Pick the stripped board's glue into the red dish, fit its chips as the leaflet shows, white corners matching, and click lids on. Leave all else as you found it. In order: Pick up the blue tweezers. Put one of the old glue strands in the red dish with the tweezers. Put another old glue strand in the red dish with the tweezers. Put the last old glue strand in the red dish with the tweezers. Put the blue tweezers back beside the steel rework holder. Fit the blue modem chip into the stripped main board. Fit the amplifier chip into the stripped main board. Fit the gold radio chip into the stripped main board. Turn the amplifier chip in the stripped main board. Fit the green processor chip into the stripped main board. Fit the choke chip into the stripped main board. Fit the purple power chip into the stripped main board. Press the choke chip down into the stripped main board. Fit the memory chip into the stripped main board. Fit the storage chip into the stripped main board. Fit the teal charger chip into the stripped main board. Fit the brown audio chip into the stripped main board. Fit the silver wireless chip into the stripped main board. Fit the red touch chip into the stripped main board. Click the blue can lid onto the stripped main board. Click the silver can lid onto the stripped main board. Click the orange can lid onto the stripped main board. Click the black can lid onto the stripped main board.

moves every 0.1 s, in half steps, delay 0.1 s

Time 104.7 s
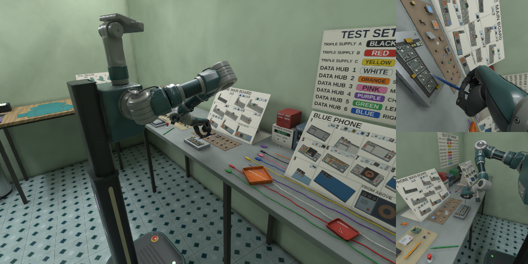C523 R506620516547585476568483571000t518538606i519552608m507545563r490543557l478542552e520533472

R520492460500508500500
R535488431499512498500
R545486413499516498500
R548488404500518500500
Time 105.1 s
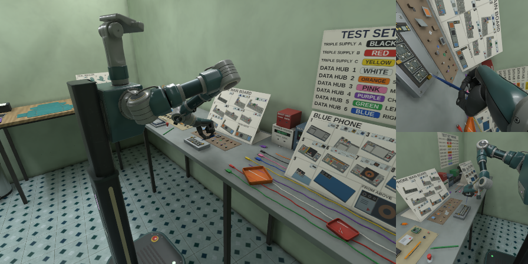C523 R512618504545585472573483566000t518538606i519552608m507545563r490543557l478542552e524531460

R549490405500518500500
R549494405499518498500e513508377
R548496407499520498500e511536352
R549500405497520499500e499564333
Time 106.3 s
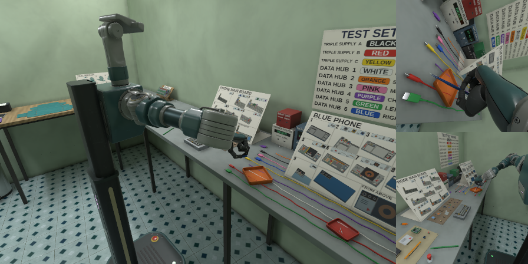C523 R545617444531584455593483533000t518538606i519552608m507545563r490543557l478542552e503556378

R550500407499518498500e430514440
R550500407499518498500e437510452
R552498409500518500500e443510462
R552496409500518500500e450510470
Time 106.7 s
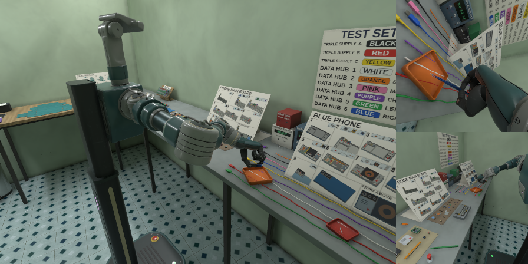C523 R555617425525584451596484521000t518538606i519552608m507545563r490543557l478542552e490558368

R550498410499520498500
R550500410499520498500
R553500411499518498500
R553498411499518498500e483504492
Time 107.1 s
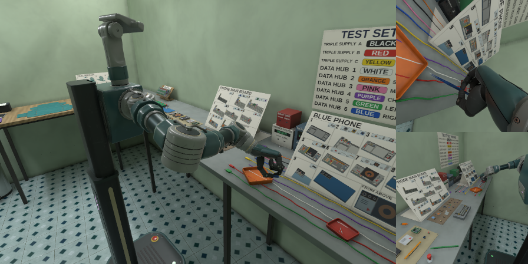C523 R566617406518584448598484508000t518538606i519552608m507545563r490543557l478542552e484558364

R550498410499518498500e487510494
R550498410499518498500
R551498412500518500500
R554498412500518500500
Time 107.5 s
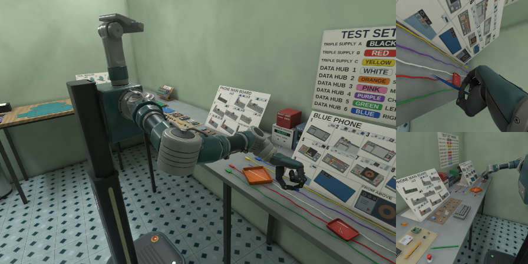C523 R576617387511583446599484495000t518538606i519552608m507545563r490543557l478542552e483559364

R552498413497518499500
R551500412497520499500e526498515
R552502413499520498500e527500516
R552510413499518498500e538500523
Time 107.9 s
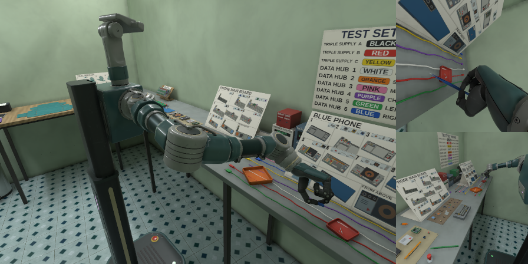C523 R587618369503583445597484481000t518538606i519552608m507545563r490543557l478542552e487558366

R550518417497518499500
R542522427497516499500
R532522442499512498500
R522518460499508498500
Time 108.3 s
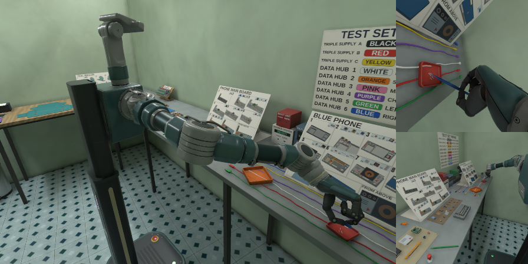C523 R596622354496583444594484471000t518538606i519552608m507545563r490543557l478542552e496557372

R515512474499506498500
R506504487
R500500496
hold
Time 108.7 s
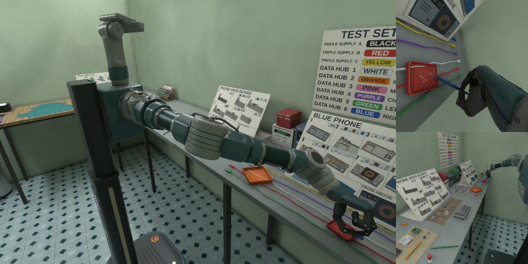C523 R598624350495583444594484468000t518538606i519552608m507545563r490543557l478542552e499556375

hold
hold
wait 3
R495506503
R497516502
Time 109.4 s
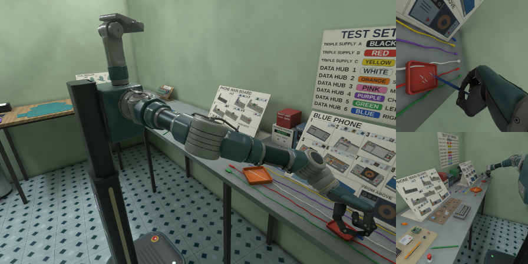C523 R598624350496583444593484468000t518538606i519552608m507545563r490543557l478542552e499556375

R497520502
R497516502
R496508500
hold
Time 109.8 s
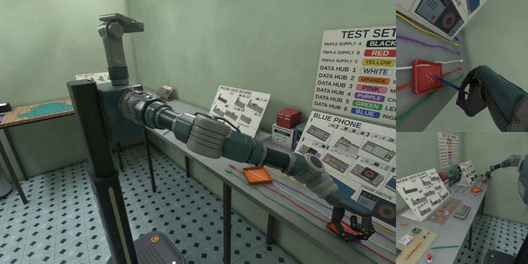C523 R598628350495582444594484469000t518538606i519552608m507545563r490543557l478542552e501556376

R496498500
hold
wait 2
Rt501503499i501496498m500500501
Ri500497498m500500502r500500501
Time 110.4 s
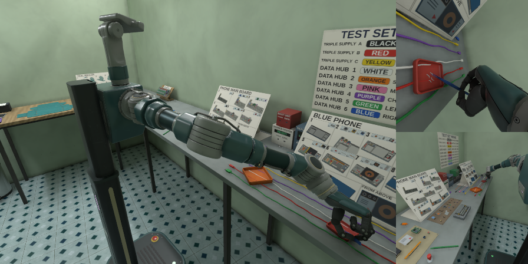C523 R598628350496583444594484469000t518538606i519552608m507545563r490543557l478542552e501556376

Rt500502499m500499503r500499502l501499501
R496496500i500498499m500499504r500499503l501499502
R494494494t500501499r500499503l501499503
R492486491m499500503r500499503l500499503
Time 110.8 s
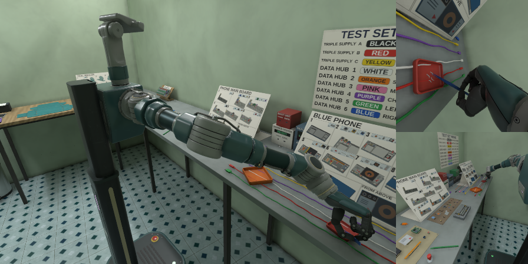C523 R598628350495583444594484469000t518538606i519552608m507544566r490542559l479541553e500556376

R486468500m499500503
R482448516501498502500m500500503r500500502l500499502
R479438523r500500502
R480440524500500500500t500502500m500500502l501500502
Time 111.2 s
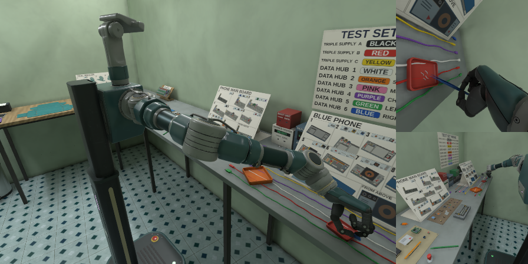C523 R596621351496583444594484469000t518537606i519552608m506544570r490541562l478540556e495557371

R486462516
Ri500499499r500500501
R497498499m500500501
hold
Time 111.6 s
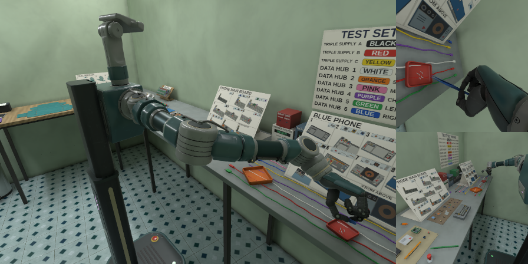C523 R594615354495583444594484469000t518537607i519552608m506544571r490541563l479540557e493557370

hold
B500503499
B500512498
B500525496
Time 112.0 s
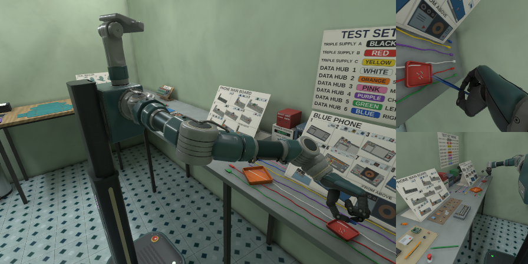C523 R593615353495583444594484469000t518538607i519553608m506544572r490541564l479540558e492557371

B500538494
B501550492
B501559490
B502565489
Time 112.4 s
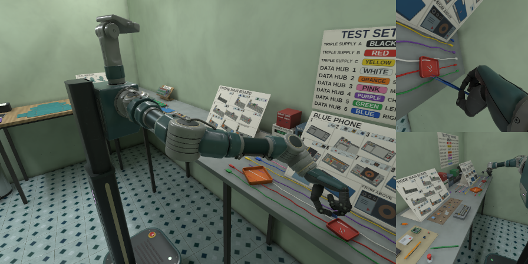C523 R581615363494583444593484467000t518538607i519553608m506544572r490541564l479540558e478557383

B502568489
B502568489
B501566489
B501561490
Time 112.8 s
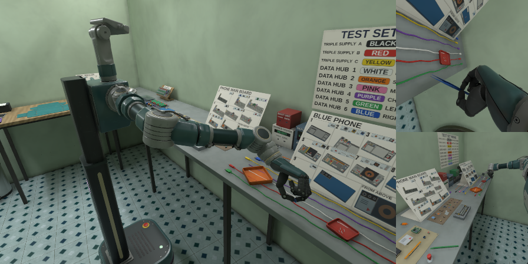C523 R561615379493583444592484464000t518538607i519553608m506544572r490541564l479540558e459557403

B501553491
B501543493
B500531495
B500517497
